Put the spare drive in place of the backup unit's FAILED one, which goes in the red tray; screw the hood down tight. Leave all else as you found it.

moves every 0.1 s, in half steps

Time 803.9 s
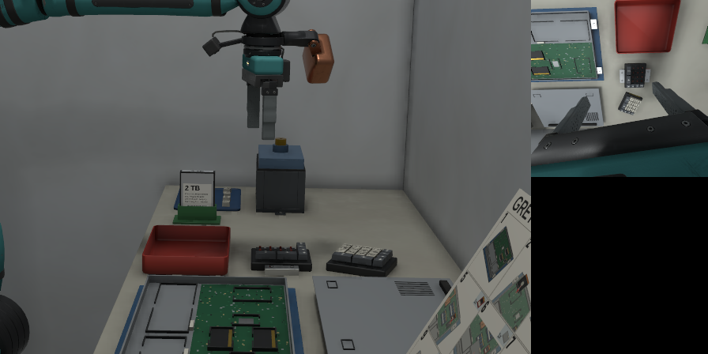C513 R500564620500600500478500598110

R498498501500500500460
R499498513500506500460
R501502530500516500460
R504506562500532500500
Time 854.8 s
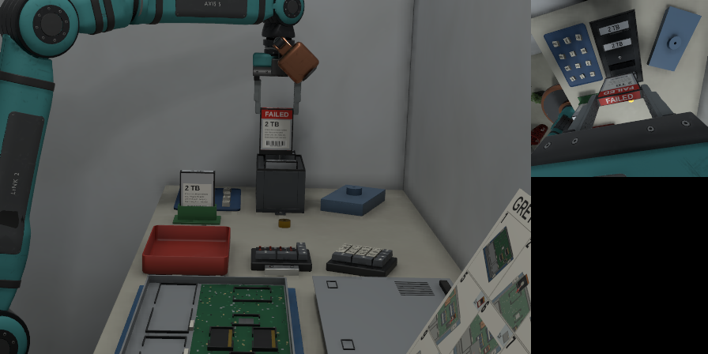C513 R507571735500600500600500502073

R438502377
R437514375
R436522373
R436524373
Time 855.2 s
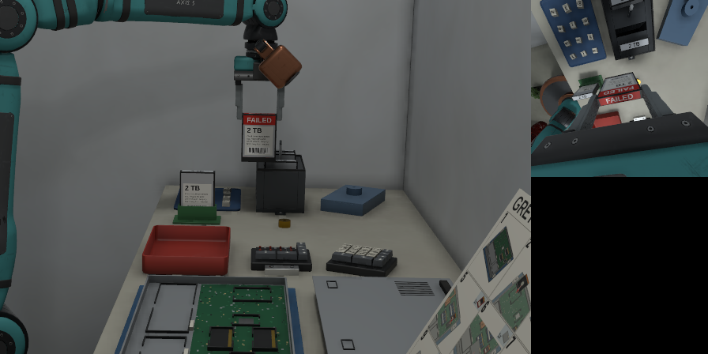C513 R498573715500600500600500501073

R437526375
R437528375
R437528375
R438528377
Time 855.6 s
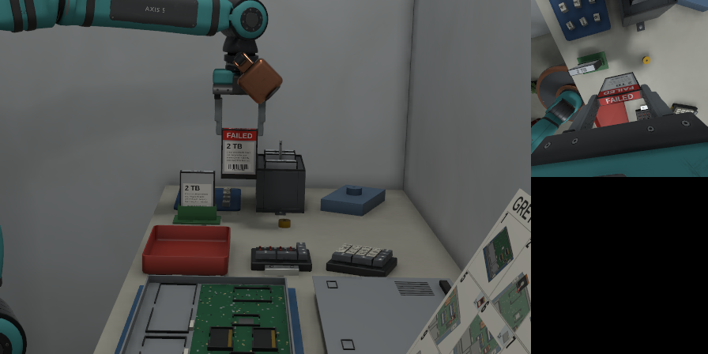C513 R488578695500600500600500501073

R436526377
R436526377
R435526376
R438528377
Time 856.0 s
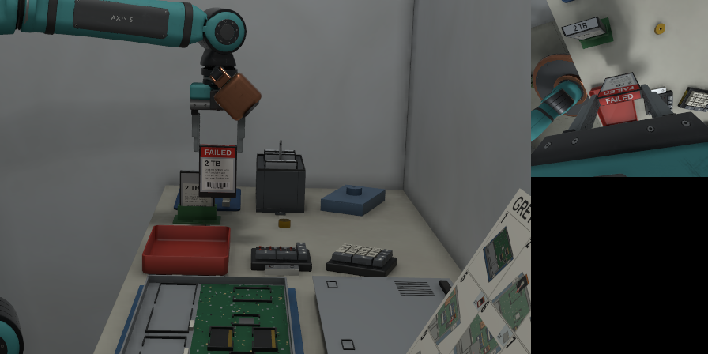C513 R478583674500600500600500501073

R442526386
R449522400
R459516424
R472510447
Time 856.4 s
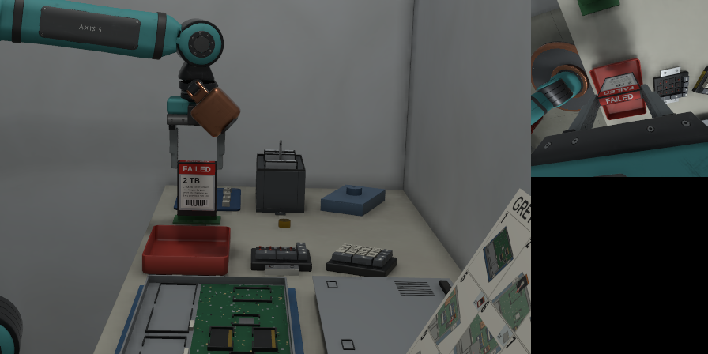C513 R469588657500600500600500502073

R483504468
R492500482
hold
hold
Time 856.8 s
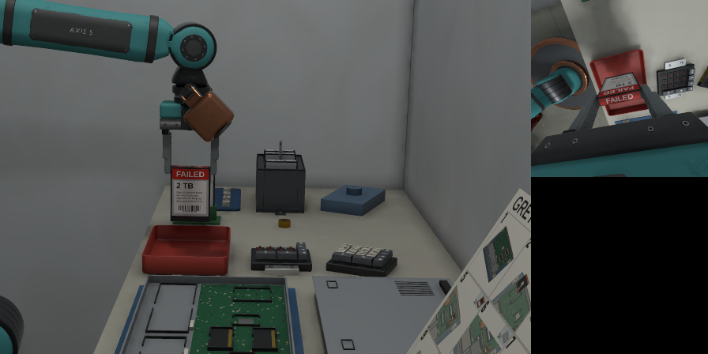C513 R468589653500600500600500501073

R497496499
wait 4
R498498501
hold
hold
R498506486491500500500
R499514468482500499500
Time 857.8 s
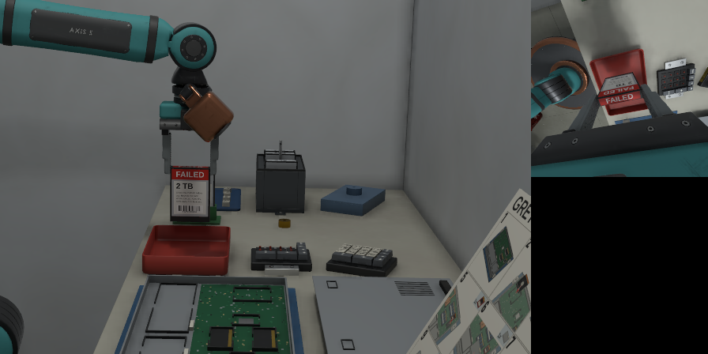C513 R468589653500600500600500502073

R499526439467500500500
R500534421455500498500
R498542418452500500500
R499546430458500499500
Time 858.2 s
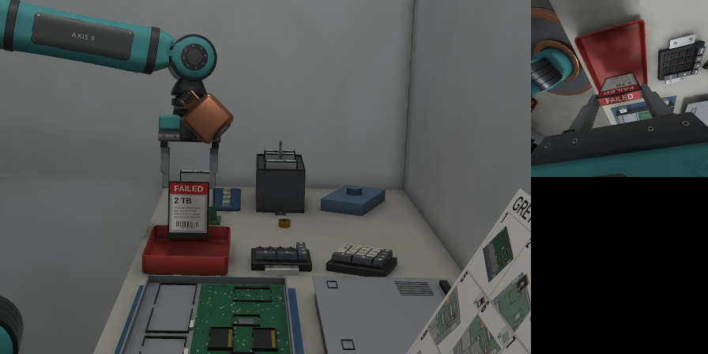C513 R468595642500598478600500501073

R499550459473500499500
R499552492488500499500
R498550525500500500500
R497544547507500501500
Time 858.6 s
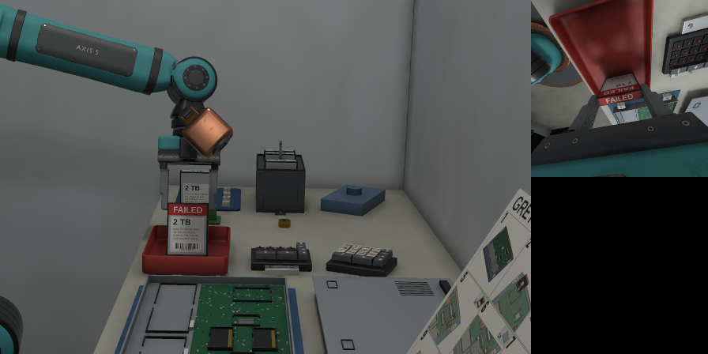C513 R468602637501594467600500501073

R497542556512500501500
R498552560515500500500
R497562552518500501500
R499568547518500501500
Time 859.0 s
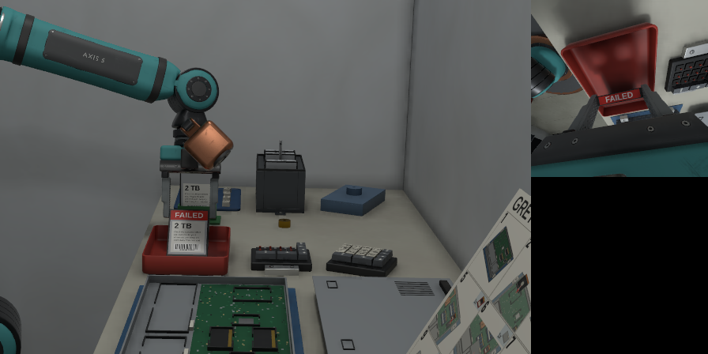C513 R468610647501596472600500501074

R498570538518500501500
R497568532517500499500
R496556521515500500500
R497542512
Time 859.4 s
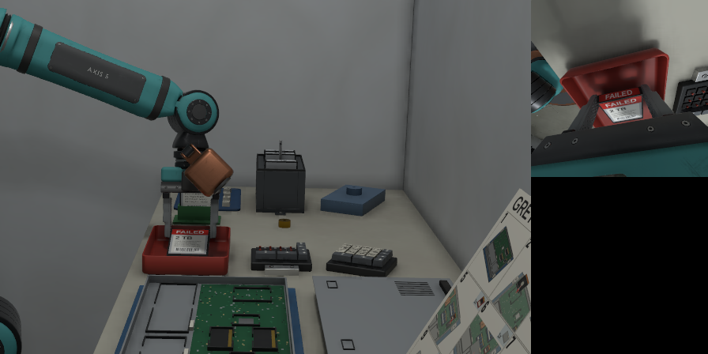C513 R468621653500598480600500501074

R499526507
R499516503504500500500
R499510503
R498506501504500500514
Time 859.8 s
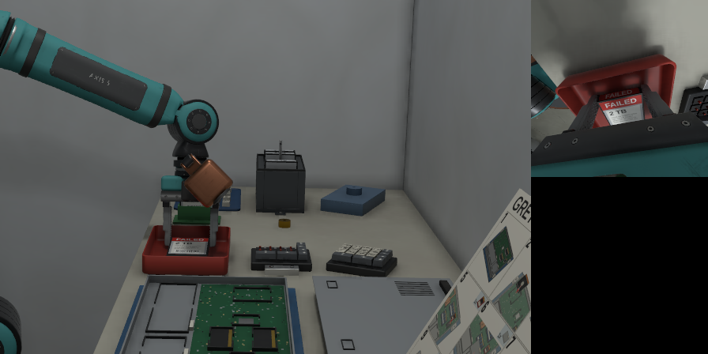C513 R468624654500598481600500501074

R498502501
hold
hold
hold
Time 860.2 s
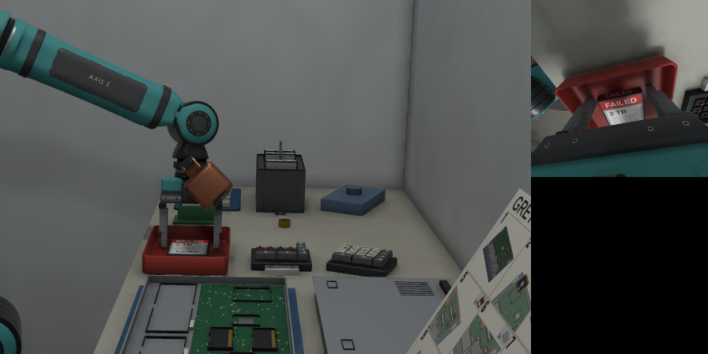C513 R468625654500598483600500501088

hold
R498480501
R499460503500500500504
R498434516502500499500
R498418534504500498500
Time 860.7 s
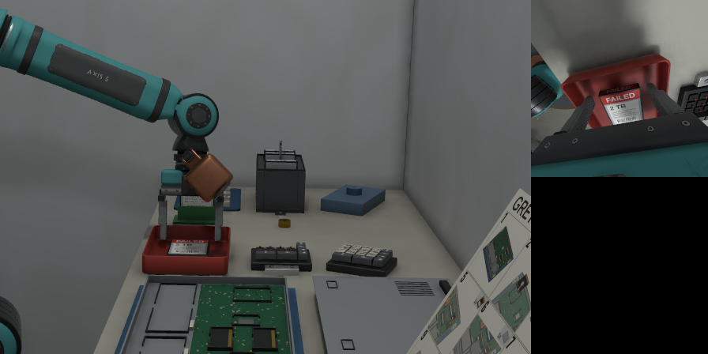C513 R468620654500599483600500501092

R499418566506500499500
R499428595509500500500
R499440615512500501500
R499446623513500501500
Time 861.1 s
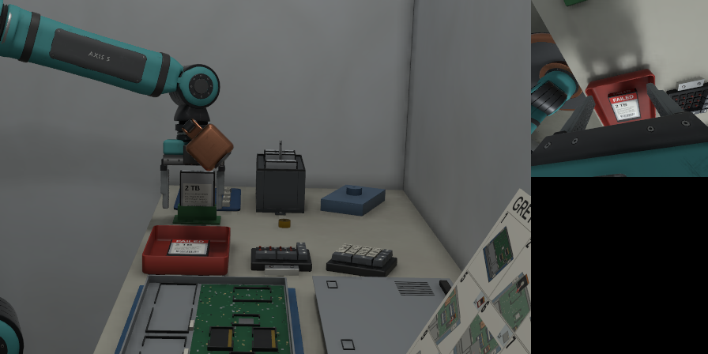C513 R468608667501599487600500501092

R498446626513500501500
R498446626513500501500
R498446626513500501500
R500450621513500501500
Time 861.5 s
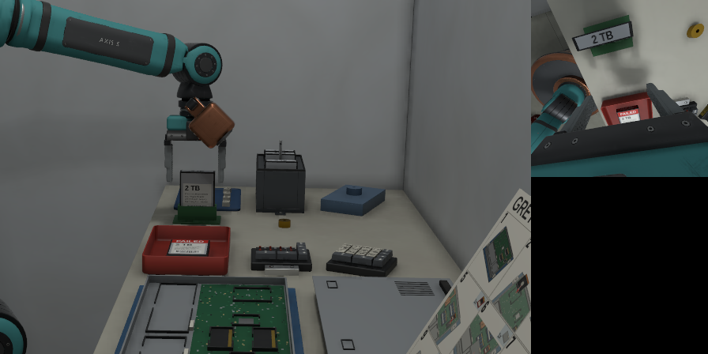C513 R467599688501600493600500501092

R498458608512500501500
R497466591509500500500
R497476567507500501500
R498484545506500499500
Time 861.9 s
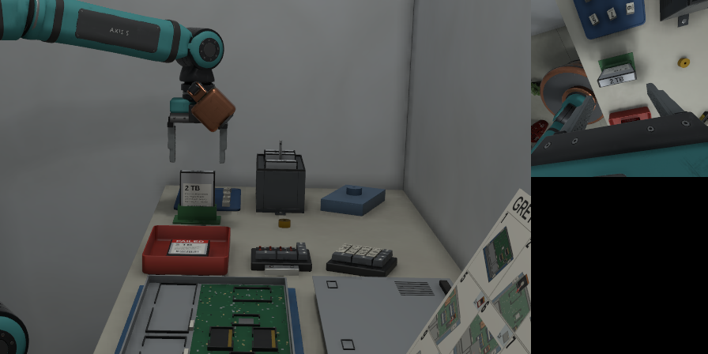C513 R467593704500600498600500501092

R500490524
R499494512
hold
R498498501
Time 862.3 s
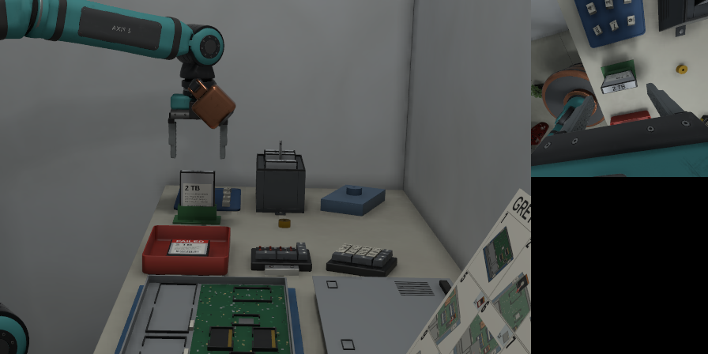C513 R467592707500600500600500501092

hold
hold
R498512501
R496528502
R496544502
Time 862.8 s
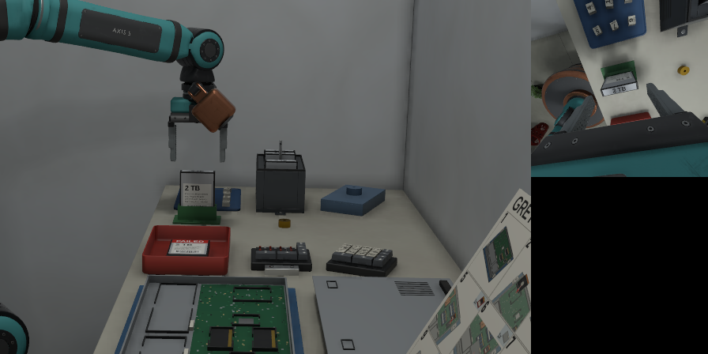C513 R467595708500600500600500501092

R497548499
R497542499
R499528498
R499516498
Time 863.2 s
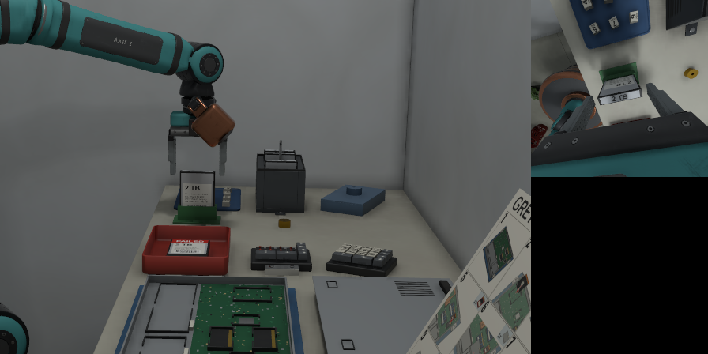C513 R467602708500600500600500501092

R499508498
hold
hold
R497498499500500500460
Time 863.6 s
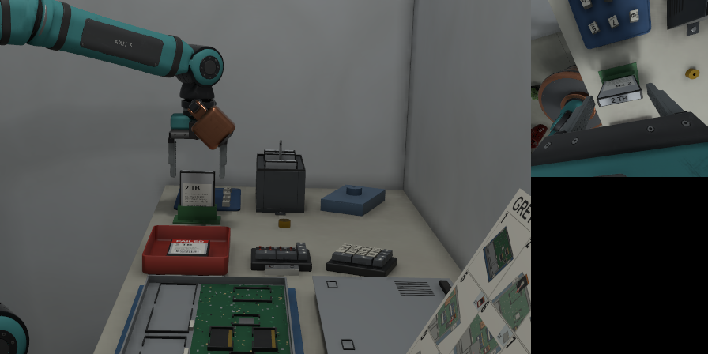C513 R467602708500600500600500501091

R497498499500500500460
R497498499500500500460
R497498499500500500490
R497498499500500500490
R500498500500500500490
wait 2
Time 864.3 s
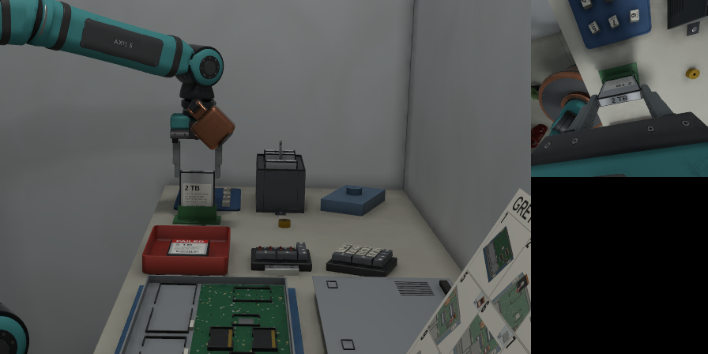C513 R467602708500600500600500501073

R497498499
hold
hold
hold
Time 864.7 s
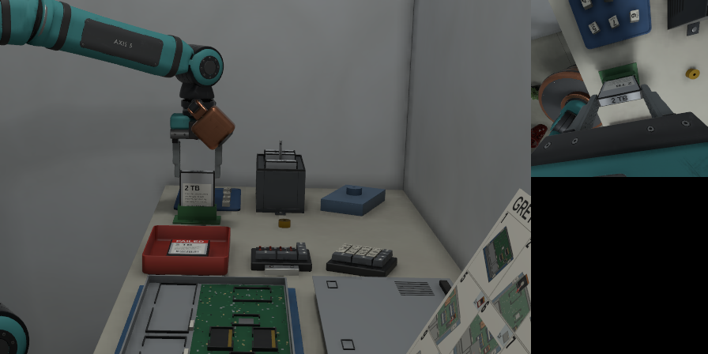C513 R467602708500600500600500501073

R499478498
R500456500
R506424504
R515404513
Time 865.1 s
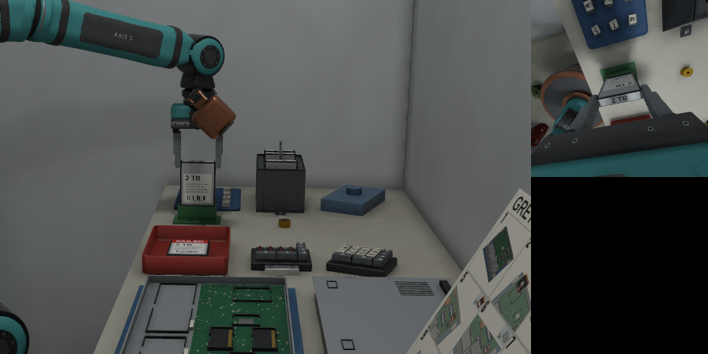C513 R467595708500600500600500501073

R538400531
R564408550
R582418564
R589426572
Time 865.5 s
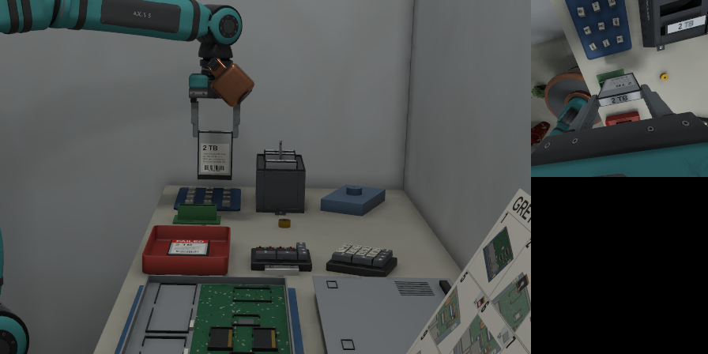C513 R478581716500600500600500501073

R590428574
R593436575
R599452578
R602468581
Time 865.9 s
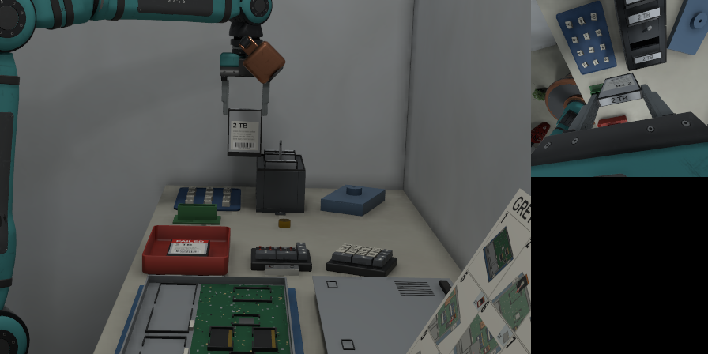C513 R491572727500600500600500501073

R606482584
R600492580
R582516564
R555536543
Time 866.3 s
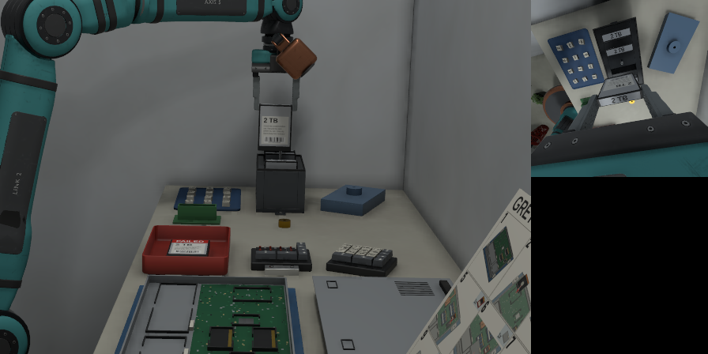C513 R508571741500600499600500501073

R527542521
R510534507
R503520501
R499510498
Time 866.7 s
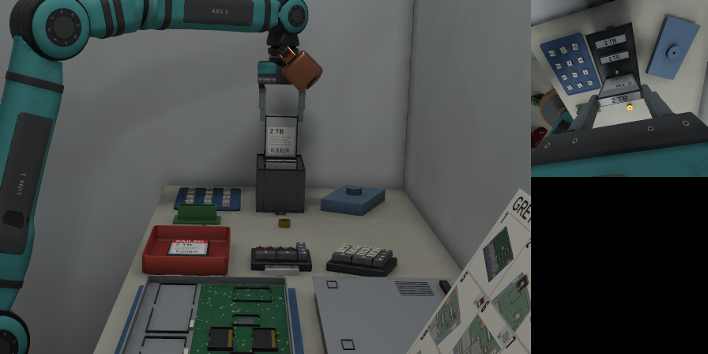C513 R511577744500600500600500501073

R499504498
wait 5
R498494496
hold
hold
R498504496
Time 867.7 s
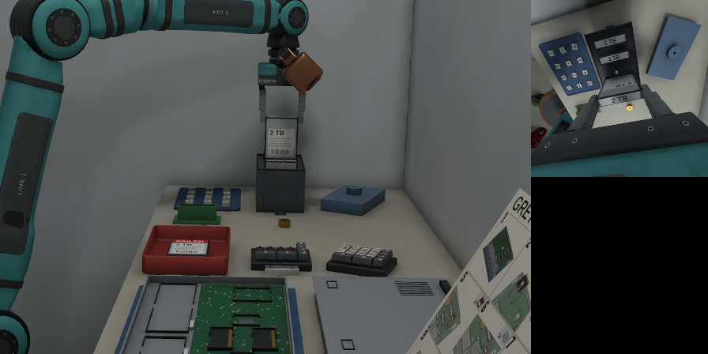C513 R512578744500600500600500501073

R498516496502500499500
R498528496
R498540496
R498558496
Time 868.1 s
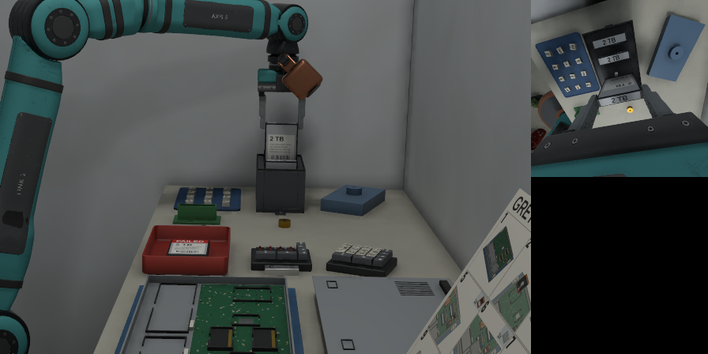C513 R512581744500600500600500501073

R498576496
R498584496
R499578498
R498560496
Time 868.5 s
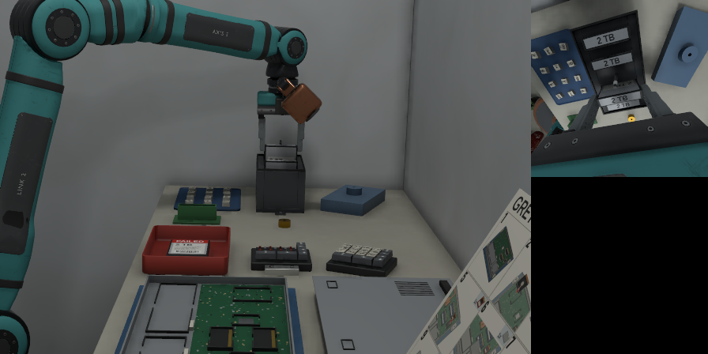C513 R512596744501600501600499501073

R498540496
R499520498
R498508496
hold
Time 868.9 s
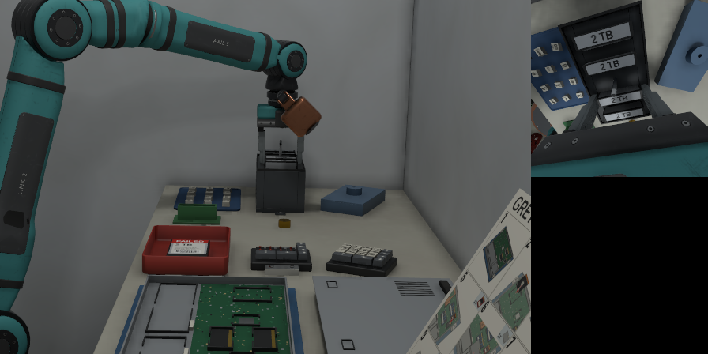C513 R512601744501600501600499501073

R499500498
hold
hold
R499502498500500500511
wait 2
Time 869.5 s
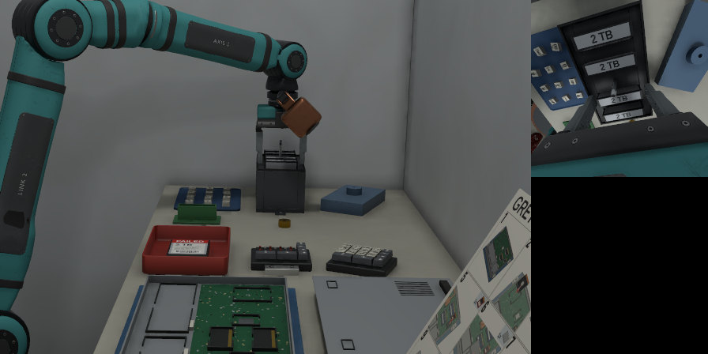C513 R512601744500600501600500501084

hold
R498488496
R498472496
R498442496
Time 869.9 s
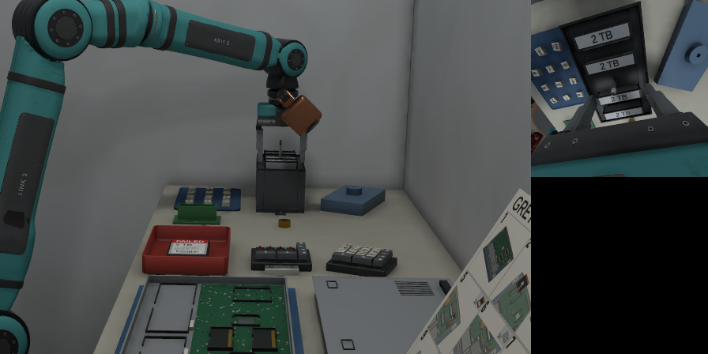C513 R512599744500600500600500501084

R499410498
R521404502500506500476
R557422505500514500500
R596460509500524500500
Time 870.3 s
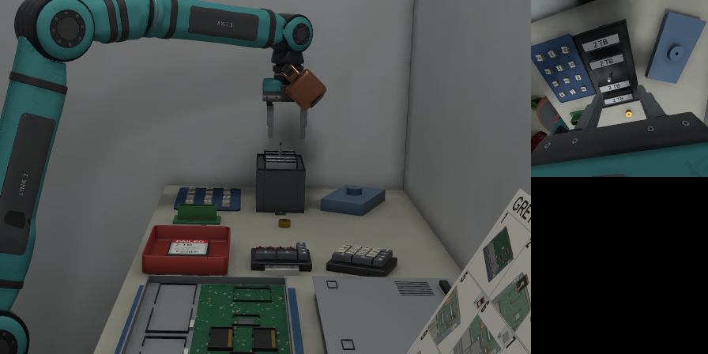C513 R515587744501600500600499498060

R619492510500530500500
R621526511500532500500
R612554509500534500500
R603576509500534500500
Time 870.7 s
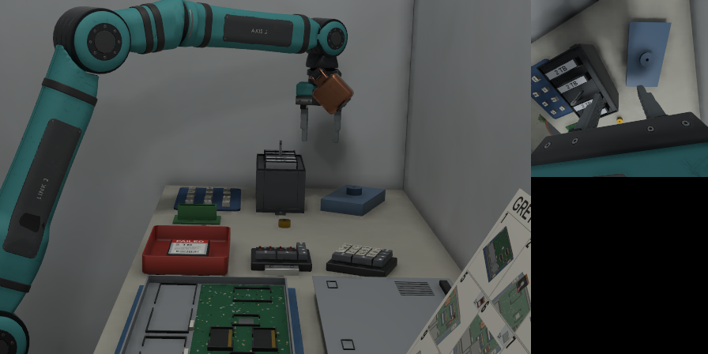C513 R536590747500600500598500479060

R596588509500532500500
R589586508500530500500
R578576507500526500500
R559558504500520500500
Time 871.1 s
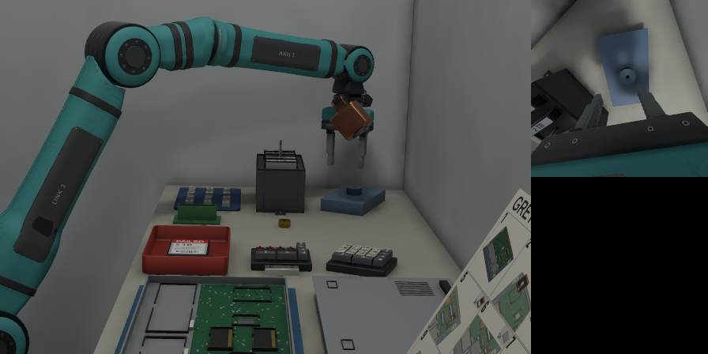C513 R550604749500600500593500463060

R538538502502514499500
R524522500
R513508499501506497500
hold
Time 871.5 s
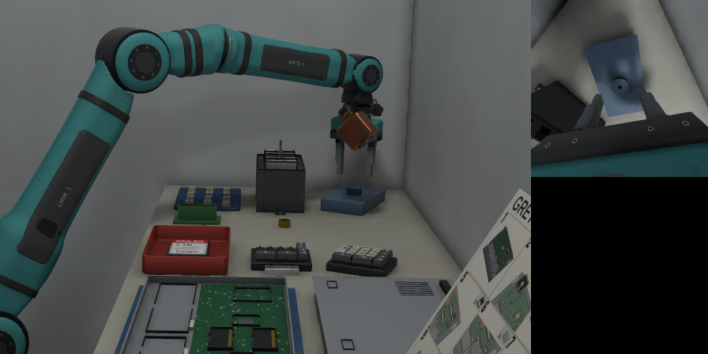C513 R555609749500600500591500458060

R502500499
R499498498500500500500
R499498498
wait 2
R499512498500500500496
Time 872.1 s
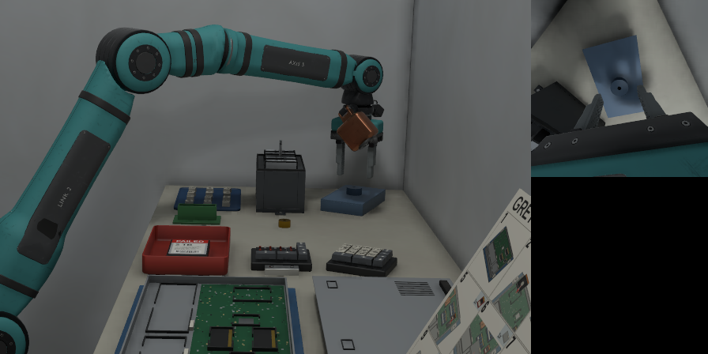C513 R555609749500600500591500458060

R499526498
R499540498
R499544498
R497536497
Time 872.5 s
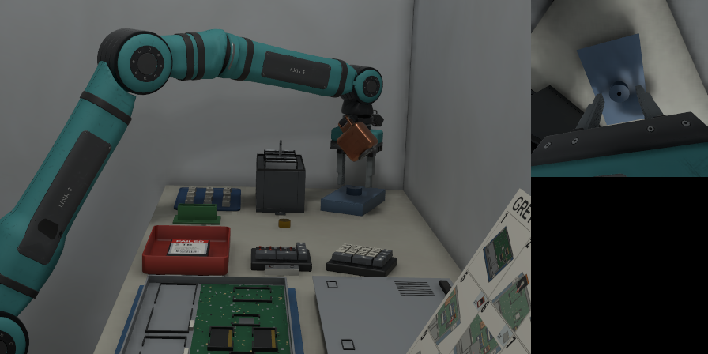C513 R555616749500600500591500458056

R497526497
R497514497
hold
R499502498
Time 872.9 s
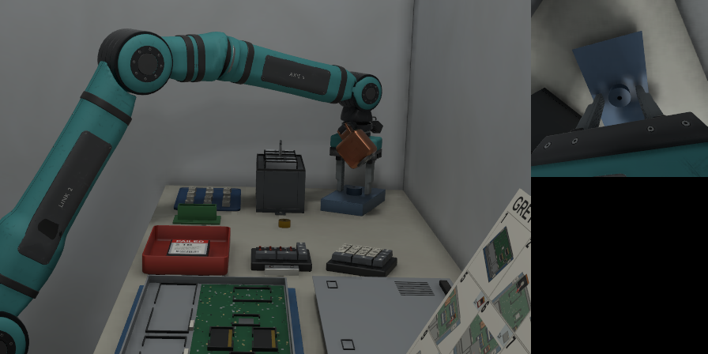C513 R555619749500600500591500458056

hold
R499498498500500500460
R499496498500500500460
R499496498500500500460
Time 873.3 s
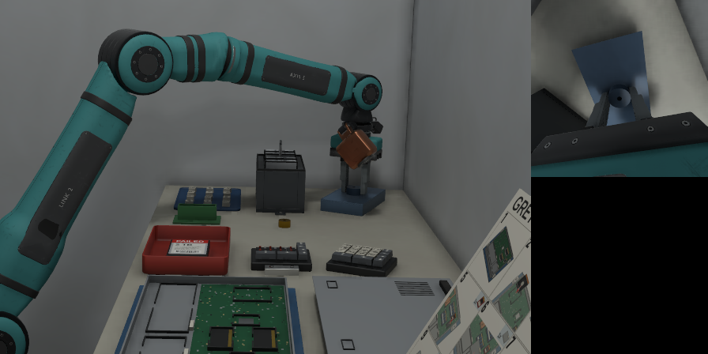C513 R555619749500600500591500458035

R499496498500500500465
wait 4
R499478498
R499454498
R497420499
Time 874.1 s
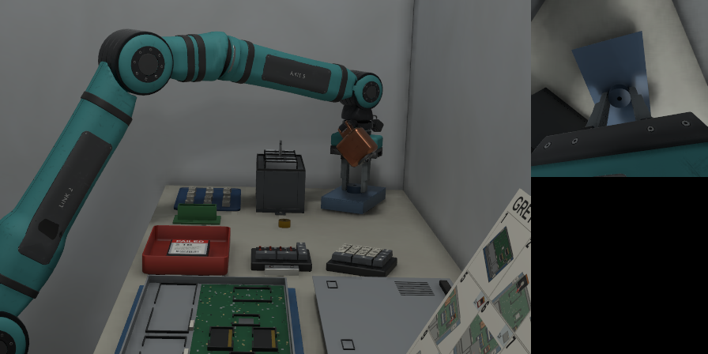C513 R555618749500600500591500458035

R497394497
R497374497
R490370498500498500500
R461382500500488500500
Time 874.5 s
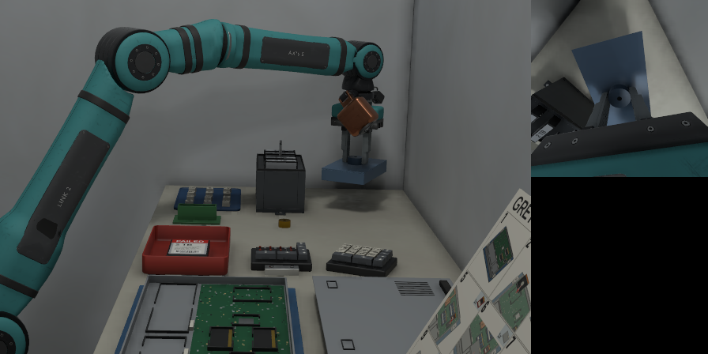C513 R554598749500600500591500458035

R426400501500478500500
R398414502500468500500
R384422502500464500500
R378436502500462500500
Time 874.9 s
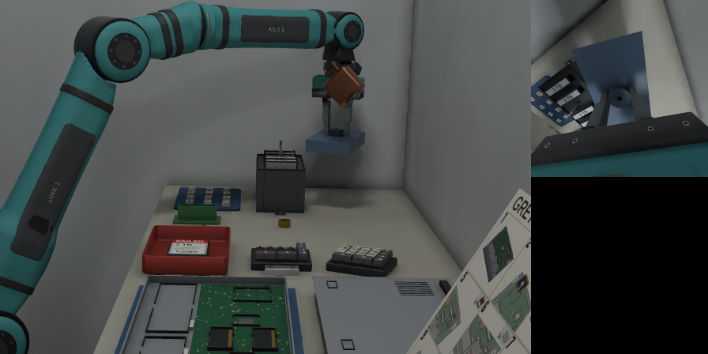C513 R541584750500600500596500472035

R374448502500462500500
R368466504500462500500
R372484503501464502500
R398516502501472502500
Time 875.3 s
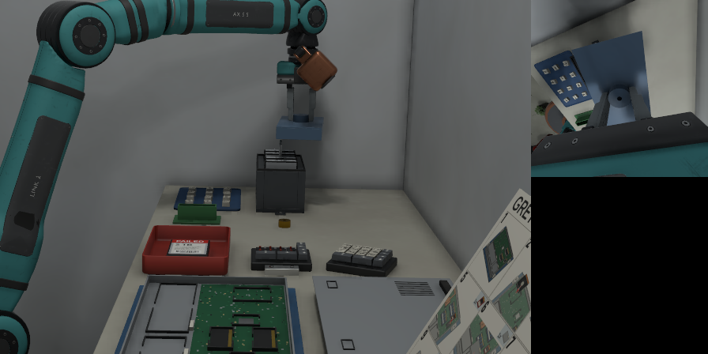C513 R520577750501600500600499493035

R432542500501482502500
R466548498
R486538498
R495522498
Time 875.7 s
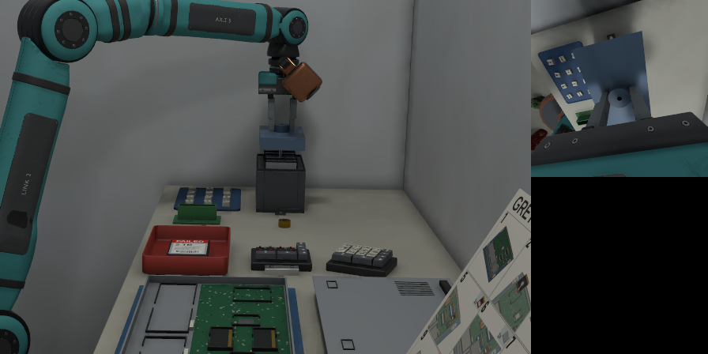C513 R512584750500600500600500501035

hold
R499504498
hold
R499498498
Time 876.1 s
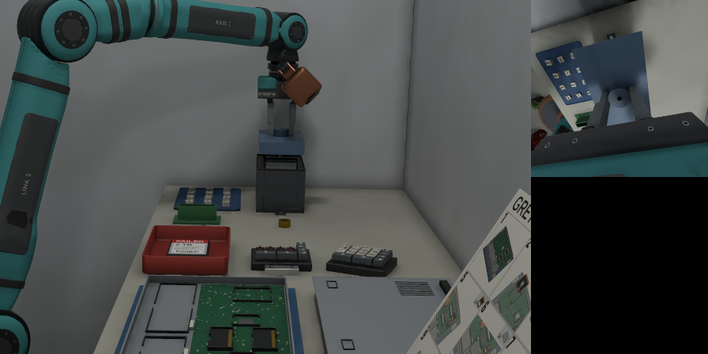C513 R511586750500600500600500501035

hold
hold
R497502497
R497508497
R497518497501500497500
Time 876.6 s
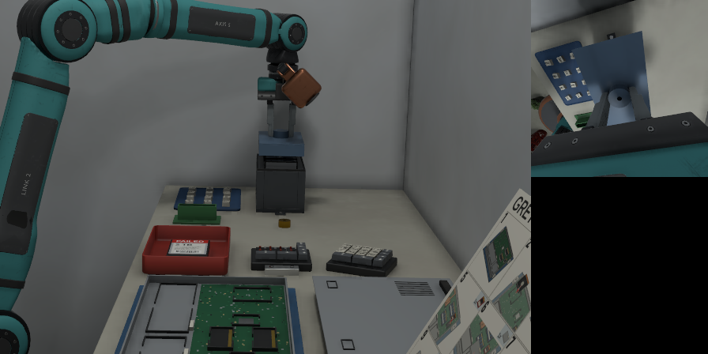C513 R511587750500600500600500501035

R499524498
R499526498
R499522498500500500500
R499514498
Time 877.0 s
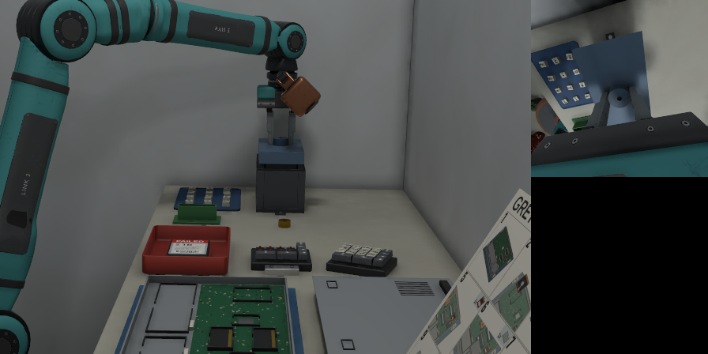C513 R511592750501600500600499501035

R498508496
hold
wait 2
R497498499
R497502499
